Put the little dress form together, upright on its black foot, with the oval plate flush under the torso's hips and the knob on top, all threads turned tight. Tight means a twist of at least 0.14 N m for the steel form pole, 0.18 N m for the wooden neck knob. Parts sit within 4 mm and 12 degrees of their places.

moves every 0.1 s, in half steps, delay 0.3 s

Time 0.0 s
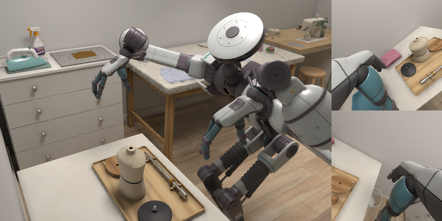C529 R449640551500600501409501459119t521486652i530630654m506630655e466626669 L552630437500600500591500541119t521514652i530370654m506370654e661642413

hold
R500496500 L500496500
R500488500e497510492 L500488500e501490498
R502476501e495510485 L502478501e502478501
R502466501e496502483 L502466501e504466501
R502458501e499488486 L502458501e506456502
R500450500e497480485 L503448500e507446504
R500442500e497478482 L501444498499500502500e510438503
R500450500e499478483 L500450500e507444504
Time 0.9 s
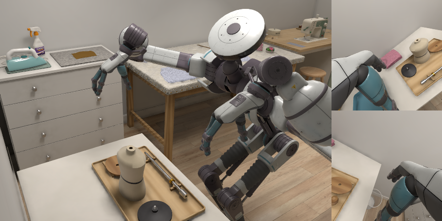C529 R450635551500600501409500459119t521486652i530630654m506630655e465627667 L552626437500600500591500541119t521514652i530370654m506370654e662638413

R501450498e500474487 L500450500e507446504
R500450500e502468489 L500450500e506446502
R500450500499500502500e502466491 L500450500e507442501
R500460500e502472494 L500458500e506454502
R500468500e502476494 L500466500e506462502
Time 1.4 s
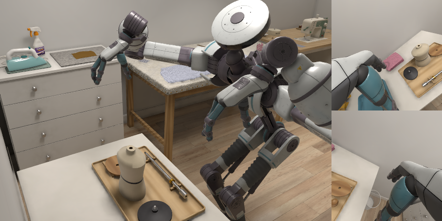C529 R450622551500600501409501459119t521486652i530630654m506630655e464621663 L552612437499600499591501541119t521514652i530370654m506370654e664623413

R500464500e502472494 L500466500e506462502
R500460500e502470491 L501462498e506456502
R500458500e502470491 L501458498e506456502
R500458500e502470491 L500458500e506454502
R500460500e504468493 L500458500e507454504
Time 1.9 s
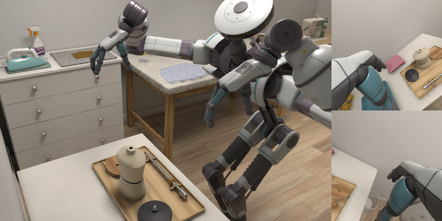C529 R450612551500600500409500459119t521486652i530630654m506630655e465614662 L552602437499600499591501540119t521514652i530370654m506370654e665611414

R500462500e504468495 L500462500e507456504
R500462500e504468495 L500462500e507456504
R500460500e505468494 L500460500e509454505
R502456501e507466492 L502454501e512448505
R502452501e507462492 L502452501e512442505
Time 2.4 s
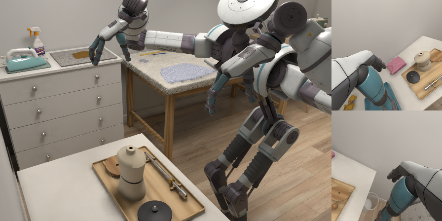C529 R450601551500600500409500459119t521486652i530630654m506630655e466606660 L552592437499600499592501540119t521514652i530370654m506370654e667599415

R500450500e509460492 L500450500e513438506
R500452500e509462492 L498456499e515436507
R500460500e511468494 L495470496e516436509
R498474499e514474496 L495478496501498498500e515446507
R497486497501500498500e512486495 L497480497e513462506
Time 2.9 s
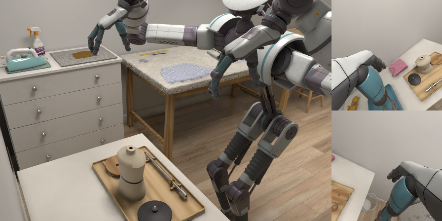C529 R450589551500600500409500459119t521486652i530630654m506630655e467597658 L553579438498600499591502540119t521514652i530370654m506370654e670585416

R497498497e507502492 L497496497e506480502
R498508499e501512493 L497504500501500498500e503494500
Re498508496 Le498500499
hold
hold
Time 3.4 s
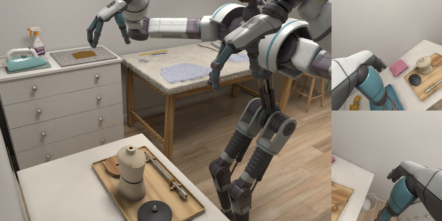C529 R450584551501600501409501458119t521486652i530630654m506630655e470593657 L552574437500600499591501541119t521514652i530370654m506370654e674573418

hold
R507506495t500502501i500498501m500498500e501486508
R513520485t500505501i500494501m500494500e503476515
R523540473500498500500t500509501i500491501m500491500e504468520
R535558462t500510501i500490500m500489500e500488506
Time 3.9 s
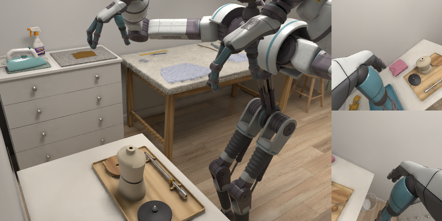C529 R449584551500600501409501458119t521486652i530630654m506630655e470594656 L552574437500600500591500541119t521514652i530370654m506370654e673573418

R547578451500496500500t500511500i500490500m500489500e497520485 L501500498
R554590443t500511500i500490500m500489500e493544468
R555590439499496502500t500511500i500490500m500489500e496546462
R554596441t500511500i500490500m500489500e496550459
R554592441500496500500t500511500i500489500m500489500e497548455
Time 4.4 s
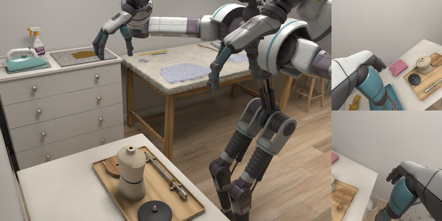C529 R456596544500600501410501457098t522498653i530617655m506618654e470591658 L552574437500600500591500541119t521514652i530370654m506370654e673573418

R555594442500496500500t500510500i500489500m500489500e499552452
R555592442500496500500t500510500i500489500m500489500e500552450
R555592442497496500500t500509500i500489500m500489500e503552450
R555594442498496499500t500509500i500489500m500489500
R554592441500496500500t500509500i500489500m500489500
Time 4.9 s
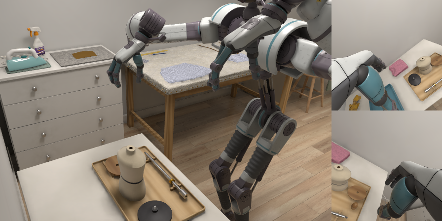C529 R470620529500600501411500454065t522515653i530600655m506601655e469603646 L552574437500600500591500541119t521514652i530370654m506370654e673573418

R554592441500496500500t500510500i500494500m500495500
R556594440499496502500t500509500i500494500m500495500e514554444 L500500500
R555594442499496502500t500502499i500496499e517552446
R555592442499496502500t501511497i500488497m500493498e519550445
R555594442t500501500i500499500m500498500e523554443
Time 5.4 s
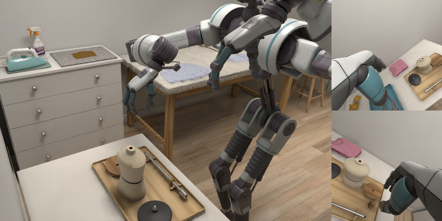C529 R484643514500600501412501452035t521529653i530584655m506585655e471617632 L552574437500600500591500541119t521514652i530370654m506370654e673573418

R555594442498496499500t500505499i500498499m500498499e525554443
R555594442500496500500t501513497i500494498m500496499e528554445
R554592443499496502500t499499501i500503501m500501501e531552445
R548584447499496502500t500502500i500499500m500499500e530546449
R542572454t499491502i500507502m500503501e528540458
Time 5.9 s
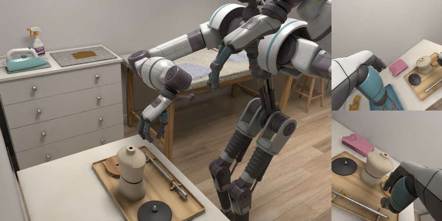C529 R497667499500600501414500449022t522536652i530578654m506580654e476630618 L552574437500600500591500541119t521514652i530370654m506370654e673572418

R532552466497498500500e520528470
R523534480
R508516491
hold
hold
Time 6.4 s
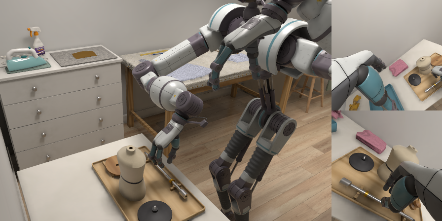C529 R509687487499600501415500447022t521537653i530579654m506580654e483641605 L552574437500600500591500541119t521514652i530370654m506370654e673572418

hold
R500510500
R500522500
R499538502
R499546502
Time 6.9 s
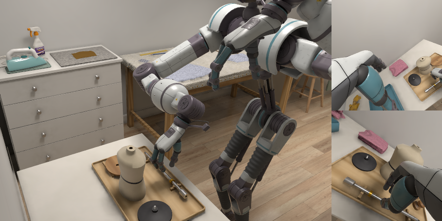C529 R510689486499600500416499446025t521535653i530580654m506581654e484642605 L552574437500600500591500541119t521514652i530370654m506370654e673573418

R499546502502498501500
R500536500e505508504
R500522500500500500500e502502501
R500514500
R500506500
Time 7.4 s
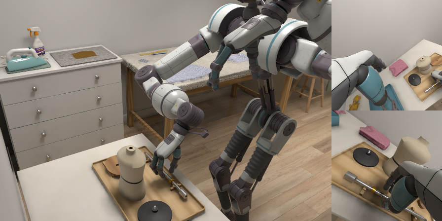C529 R510697486499600500416499446025t521535653i530580654m506581654e486646606 L552574437500600500591500541119t521514652i530370654m506370654e673573418

Rt500499501
Rt500499501i500499500m500499500
Rt500503501i500496500m500496500
Rt500504500
Rt500504500i500495500m500495500
Rt500505500i500495500m500495500
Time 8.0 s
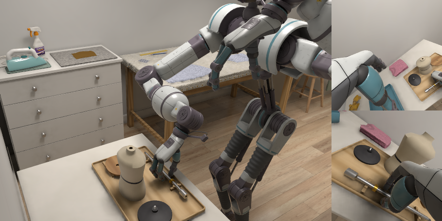C529 R510701486499600500416500446023t521537653i530580654m506580654e486647606 L552574437500600500591500541119t521514652i530370654m506370654e673573418

Ri500495500m500495500
Rt500504500i500495500m500495500
Rt500502500i500495500m500495500
Rt500506498i500496499m500499499
Rt502520493i500489495m500495497
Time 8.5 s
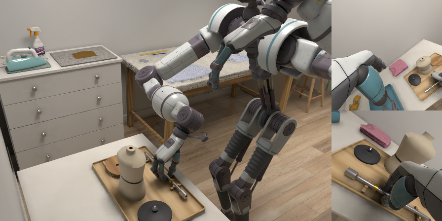C529 R510701486499600500416499446011t522543653i530573655m506573654e486647606 L552574437500600500591500541119t521514652i530370654m506370654e673573418

Rt503532487i499482492m500492495
Rt504534485i499480491m501490495
Ri499479491m501489495
Rt504532486
hold
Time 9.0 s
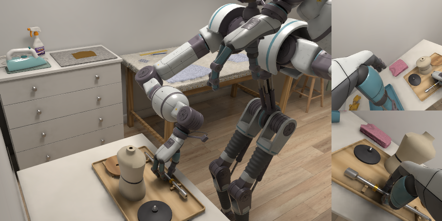C529 R510701486499600500416499446005t522545653i530571654m506571654e486647606 L552574437500600500591500541119t521514652i530370654m506370654e673573418

hold
R500496500
R500488500
R500474500
R500460497502498501500
R501444490506496508500e486468470
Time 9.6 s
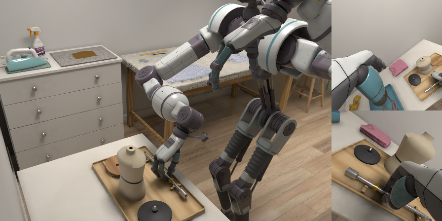C529 R510700486499600500416499446005t521546652i528571654m506571654e486647606 L552574437500600500591500541119t521514652i530370654m506370654e673573418

R501436480510492516500e485454447
R500436466516486527500e486440422
R501444453524482536500e493434404
R500446445527478542500e500426392
R500448445529476546500e506420392
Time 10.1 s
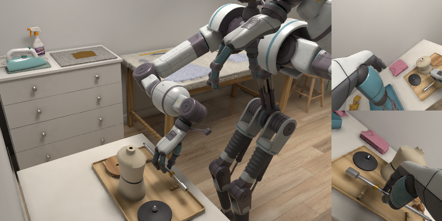C529 R509688484491600504418495443004t521546652i528571654m506571654e484641601 L552574437500600500591500541119t521514652i530370654m506370654e673573418

R500452445528476548500e512420397
R499452446528476548500e518426402
R499452446528476548500e526450417
R497456448529476546500e532480432
R497456448529476546500e534496445
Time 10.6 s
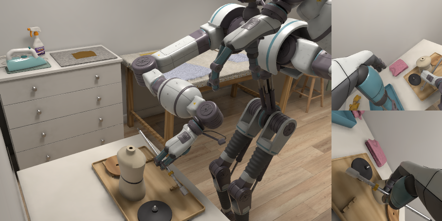C529 R507675471453586521436483425004t521546652i528571654m506571654e484623576 L552574437500600500591500541119t521514652i530370654m506370654e673572418

R496456449527476545500e532500454
R496458449526476546500e528500461
R495462451526476546500e526502467
R495470448526476546500e523508473
R492478445527476545500e523514480
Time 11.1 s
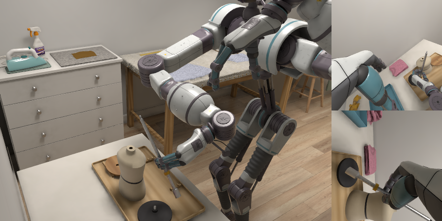C529 R505663458419553526460483410004t521546652i528571654m506571654e492616559 L552574437500600500591500541119t521514652i530370654m506370654e673572418

R490494444526478543500e523524485
R489504448523480538500e521532491
R493516459516484530500e517540499
R494518471511488520500e513540506
R496516486506492511500e509534511
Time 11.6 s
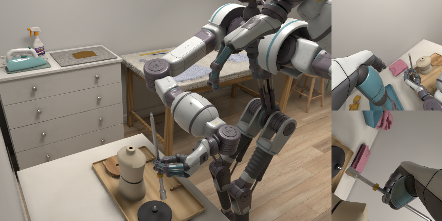C529 R502655444402513516483494402004t521546652i528571654m506571654e498619552 L552574437500600500591500541119t521514652i530370654m506370654e673572418

R498512496e505528512
Re502518510
hold
hold
hold
